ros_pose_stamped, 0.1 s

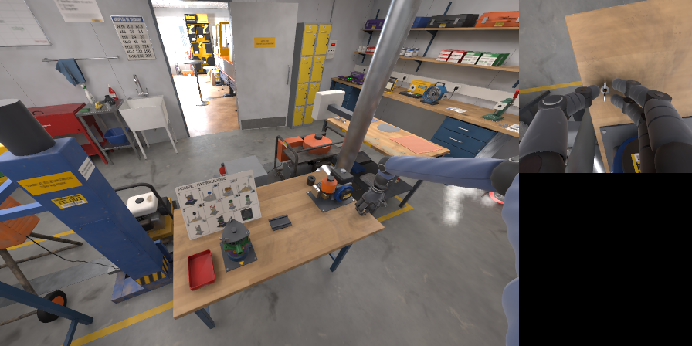R 826 -639 26, 0 0 -100, -17 99 0, 19, tips 0 -21 177, 15 20 178, -15 20 178. Base. Camera 144 -8 884, 77 2 -64, 2 -100 -1
pose: {position: {x: 0.8258, y: -0.6385, z: 0.0260}, orientation: {x: 0.084, y: -0.996, z: -0.002, w: 0.002}}
gripper: {position: 0.0187}
thumb: {thumb_x: 0.0000, thumb_y: -0.0210, thumb_z: 0.1765}
index: {index_x: 0.0152, index_y: 0.0202, index_z: 0.1781}
middle: {middle_x: -0.0152, middle_y: 0.0201, middle_z: 0.1782}
base: {forward: 0.0000, left: 0.0000, turn_left: 0.000}

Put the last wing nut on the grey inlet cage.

pose: {position: {x: 0.8264, y: -0.6384, z: 0.0288}, orientation: {x: 0.084, y: -0.996, z: -0.002, w: 0.002}}
gripper: {position: 0.0102}
thumb: {thumb_x: 0.0000, thumb_y: -0.0160, thumb_z: 0.1765}
index: {index_x: 0.0152, index_y: 0.0152, index_z: 0.1781}
middle: {middle_x: -0.0152, middle_y: 0.0151, middle_z: 0.1782}
base: {forward: 0.0001, left: 0.0000, turn_left: 0.001}
